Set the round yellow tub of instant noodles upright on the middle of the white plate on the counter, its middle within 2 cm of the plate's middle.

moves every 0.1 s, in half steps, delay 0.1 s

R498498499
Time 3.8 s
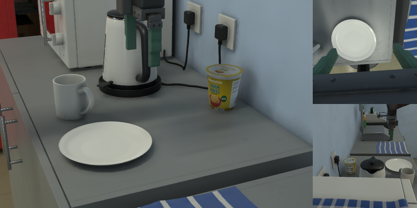C523 R493570471500600500540500408110e412469456

R509500513501500498500
R523502536501498496500
R541504561504498495500
R556502582504498493500
R564504590504496493500
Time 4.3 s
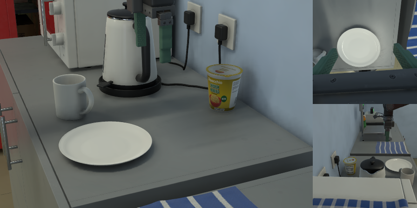C523 R502570483504600502541500409110e419471461

R565504595505496491500
R567504595505496489500
R567502595507496490500
R566506593507494490500
R566510593505496489500
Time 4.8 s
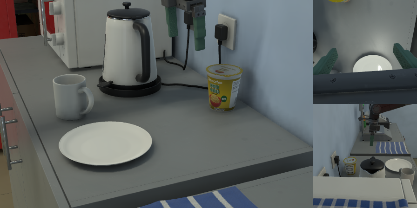C523 R520572509511599506545500411110e432481474

R566522591505496489500
R565534587507496490500
R561548573507496490500
R550558558505496491500
R535558537505496491500
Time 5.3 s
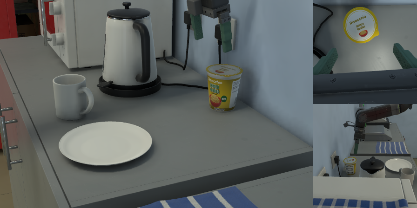C523 R537583530519598511548500412110e445496488

R520546518504498493500
R509526505504498495500
hold
hold
hold
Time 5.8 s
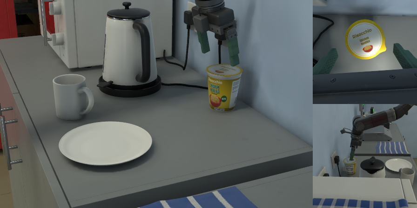C523 R540590533522597513549500413110e448499490

hold
hold
R497498497
R497496495
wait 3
R507512506
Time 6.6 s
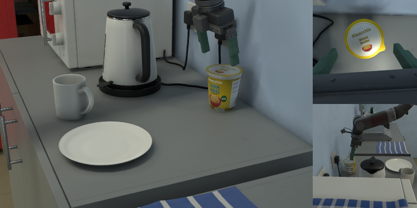C523 R540589532522597513549500413110e447499489

R514526510
R516542511
R514546508
R511550505
R511546505
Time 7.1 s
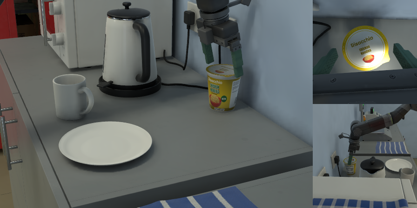C523 R544600535522597513549500413110e453506493

R507538504
R505526504
R502512501
hold
hold
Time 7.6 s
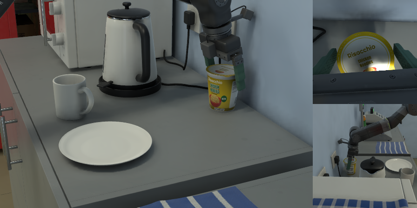C523 R545607536522597513549500413110e455510494

R499498498500500500477
hold
hold
hold
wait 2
R498494499
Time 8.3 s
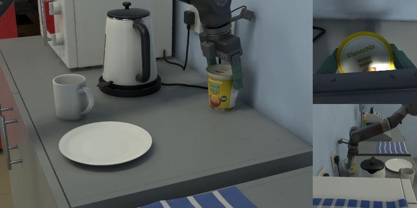C523 R545607536522597513549500413091e455510494

R498478499
R497460497
R490446491
R487442488
R485452487
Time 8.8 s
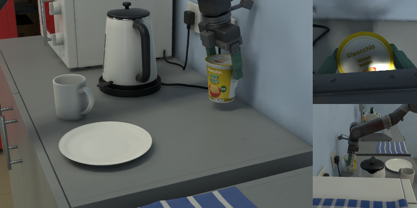C523 R544597535522597513549500413091e452505492

R488468490
R493486494
R497494497
hold
hold
R480498484
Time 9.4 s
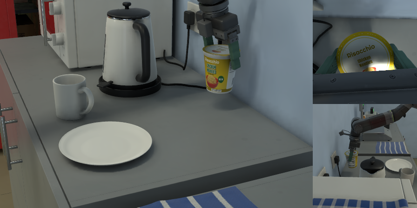C523 R542593533522597513549500413091e450502491

R460496466
R438492447
R424494437
R417496431
R417496431
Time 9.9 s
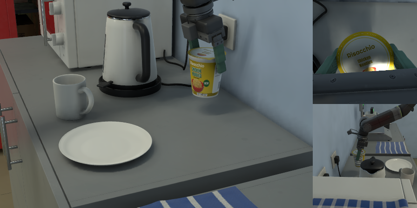C523 R528592522523596513549500413091e439488482

R417494431
R415494431
R415496431
R417496431498502499500
R417496431
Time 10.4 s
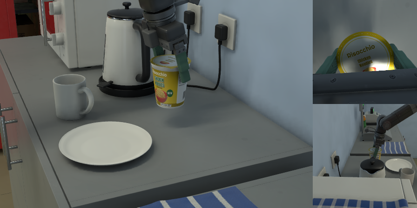C523 R506591504523596513549500413091e423475470

R417496433
R417496433
R417502433
R422518437
R431538443
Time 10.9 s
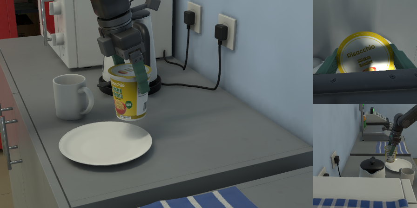C523 R484592486523596512549500413091e408468460

R453550460
R473552478
R490544491
R495530496500500500519
R498514499
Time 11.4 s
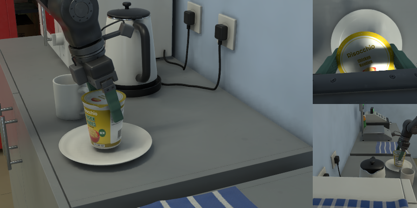C523 R475604479523597512549499413091e413470462

hold
hold
hold
hold
hold
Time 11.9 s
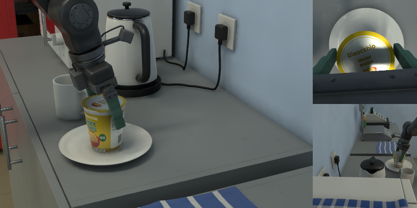C523 R475605479523597512549500413110e414470462

hold
R493476496
R488452492
R480426488
R478412488
R478410488
R482422491
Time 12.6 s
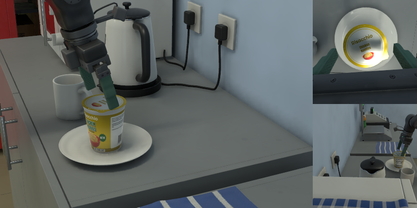C523 R471588477523596512549500413110e394464451

R486444492
R491464495
R497480497
hold
R500500500
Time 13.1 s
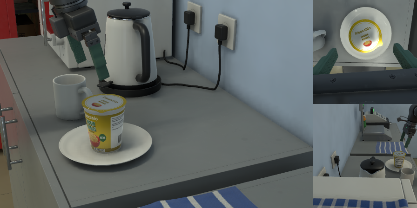C523 R468577475523596512549500413110e386463446

hold
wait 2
R500500500
R501502502
hold
R500500500
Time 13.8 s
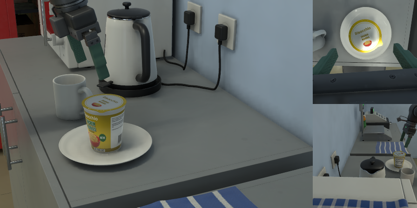C523 R469578475523597512549500413110e386463446

hold
hold
hold
hold
hold
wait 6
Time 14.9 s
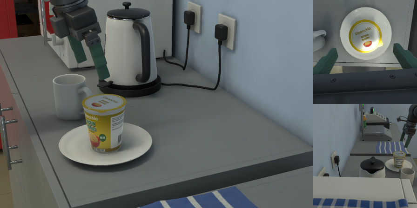C523 R469578475523597512549500413110e386463446

hold
hold
hold
hold
hold
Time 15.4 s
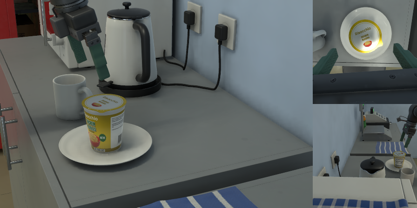C523 R469578475523597512549500413110e386463446

done
